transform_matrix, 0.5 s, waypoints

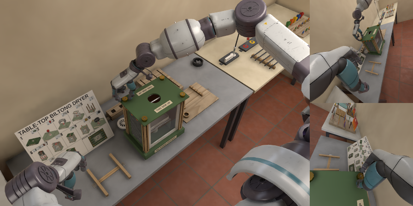R 761 122 298, -1 -1 -100, 50 87 -1, 17, tips 22 32 153, 23 83 155, 9 55 92. L 457 520 439, 0 0 -100, -70 71 0, 77, tips 21 -9 154, 30 -106 155, 6 -107 154. Base. Camera 11 572 1241, 50 -43 -75, -65 -76 0
right matrix: -0.866 0.501 -0.009 0.761 0.501 0.866 -0.008 0.122 0.003 -0.012 -1.000 0.298; gripper: 0.017; thumb: 0.022 0.032 0.153; index: 0.023 0.083 0.155; middle: 0.009 0.055 0.092
left matrix: -0.712 -0.702 0.000 0.457 -0.702 0.712 0.001 0.520 -0.001 0.001 -1.000 0.439; gripper: 0.077; thumb: 0.021 -0.009 0.154; index: 0.030 -0.106 0.155; middle: 0.006 -0.107 0.154
base: 0.000 0.000 0.000

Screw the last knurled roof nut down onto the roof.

right matrix: -0.865 0.501 -0.009 0.761 0.501 0.865 -0.009 0.122 0.003 -0.012 -1.000 0.314; gripper: 0.019; thumb: 0.021 0.031 0.153; index: 0.022 0.086 0.155
left matrix: -0.705 -0.709 -0.003 0.457 -0.709 0.705 0.004 0.520 -0.001 0.005 -1.000 0.439
